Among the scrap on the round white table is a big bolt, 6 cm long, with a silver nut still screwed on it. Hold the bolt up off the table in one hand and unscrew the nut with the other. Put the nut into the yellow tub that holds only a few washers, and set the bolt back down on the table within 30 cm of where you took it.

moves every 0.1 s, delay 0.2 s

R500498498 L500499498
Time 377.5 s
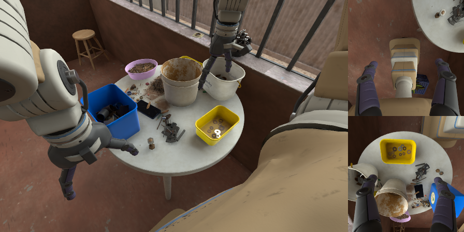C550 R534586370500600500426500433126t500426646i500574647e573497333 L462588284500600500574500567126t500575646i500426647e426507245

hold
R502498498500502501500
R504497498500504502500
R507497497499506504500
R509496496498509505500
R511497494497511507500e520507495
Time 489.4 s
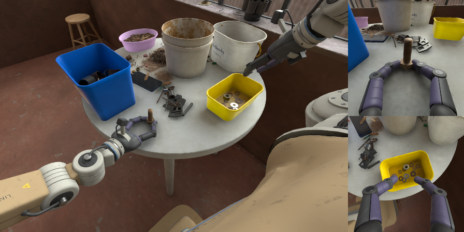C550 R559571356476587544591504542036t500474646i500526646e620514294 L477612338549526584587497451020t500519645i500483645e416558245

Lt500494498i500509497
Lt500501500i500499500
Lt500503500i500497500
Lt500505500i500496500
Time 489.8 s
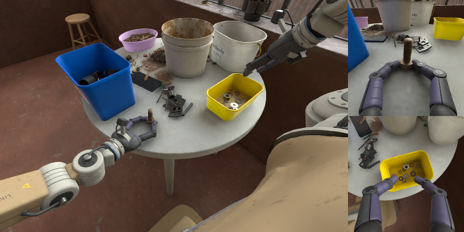C550 R559572356476587544591504542036t500474646i500526646e619514294 L477612338548526584587497451021t500520645i500482646e416558245

Lt500509500i500490500
Lt500507500
Li500493501
hold
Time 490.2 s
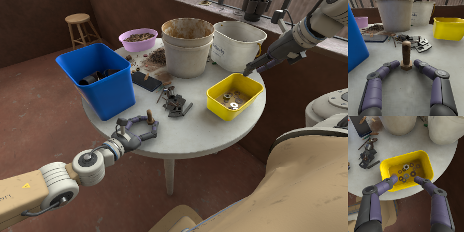C550 R559572356476587544591504542036t500474646i500526646e619514294 L477612338548526584587497451035t500527646i500476646e416558245

hold
L496496492t500502500i500498500
L491492484e491485499
L486488478e486478497
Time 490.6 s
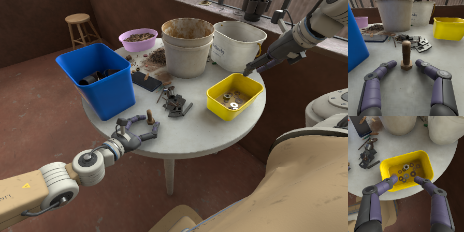C550 R559572356476587544591504542036t500474646i500526646e619514294 L477612338549526584587497451042t500530646i500471647e416558245

L484484474e485473496
L484480473e485470495
L484475474e486467494
L487474477e489468494
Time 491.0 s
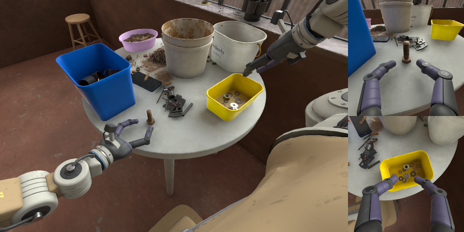C550 R559572356476587544591504542036t500474646i500526646e620514294 L472607329548526584587497451046t500531646i500469647e410550244

L489476480e492471494
L491479484
L493483488
L496490493
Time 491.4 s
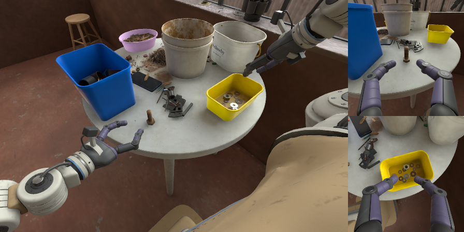C550 R559572357476587544591504542036t500474646i500526646e620514294 L467598320548526584587497451046t500532646i500469647e405537241

L498495497
hold
hold
hold
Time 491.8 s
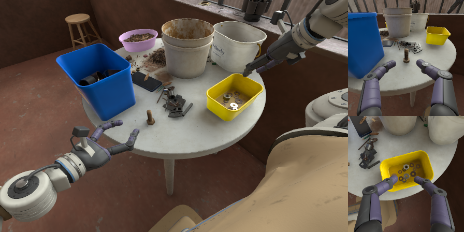C550 R559572357476587544591504542036t500474646i500526646e620514295 L465595318548526584587497451046t500532646i500469647e403532239

hold
hold
hold
hold
